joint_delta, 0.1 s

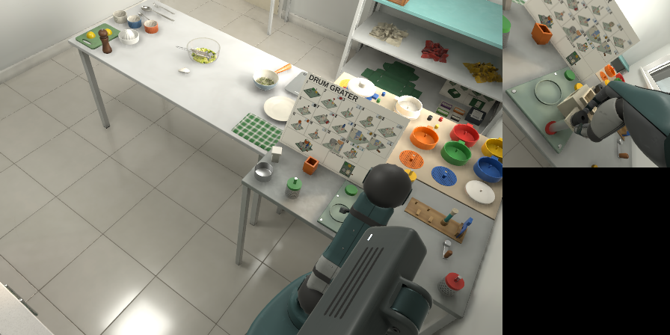R joints 79 22 135 -15 -11, 152 -439 996, -11 -4 -99, 33 -94 0, 11, tips 13 27 124, 15 63 125, 6 44 69. Torso joints 734. Base. Camera -20 417 2150, 41 -47 -78, -69 -72 7

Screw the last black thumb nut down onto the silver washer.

R505499501504557489t507537484i507465483m500500498 B500500500
